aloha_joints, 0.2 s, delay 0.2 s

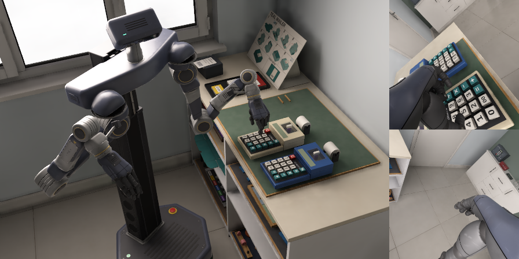R joints 104 69 -36 129 94 -109 15, 276 -364 320, 1 0 -100, 100 1 1, 96, tips 15 -12 123, 21 106 124, 4 106 125, -13 107 122, -28 104 102. L joints 52 16 -4 112 42 -115 -59, 357 349 113, 0 0 -100, -83 56 0, 36, tips 15 -12 112, 15 -82 112, 6 -43 74, -10 -40 66, -22 -40 59. Torso joints 592. Base. Camera 1175 -1051 1406, -50 60 -62, 80 60 -7
[0.902, 0.283, -0.064, 1.958, 0.739, -2.009, -1.029, 0.38, 0.015, -0.012, 0.112, 0.015, -0.082, 0.112, 0.006, -0.043, 0.074, -0.010, -0.040, 0.066, -0.022, -0.040, 0.059, 1.807, 1.196, -0.635, 2.258, 1.639, -1.898, 0.259, 1.00, 0.015, -0.012, 0.123, 0.021, 0.106, 0.124, 0.004, 0.106, 0.125, -0.013, 0.107, 0.122, -0.028, 0.104, 0.102, 0.592, 0.000, 0.000, 0.000]

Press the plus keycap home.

[1.357, 0.470, -0.473, 1.896, 0.984, -2.010, -0.929, 0.37, 0.015, -0.012, 0.112, 0.015, -0.082, 0.112, 0.006, -0.044, 0.074, -0.010, -0.040, 0.066, -0.022, -0.040, 0.059, 1.807, 1.197, -0.635, 2.258, 1.639, -1.898, 0.260, 1.00, 0.015, -0.012, 0.123, 0.021, 0.106, 0.124, 0.004, 0.106, 0.125, -0.013, 0.107, 0.122, -0.028, 0.104, 0.102, 0.591, 0.000, 0.000, 0.000]
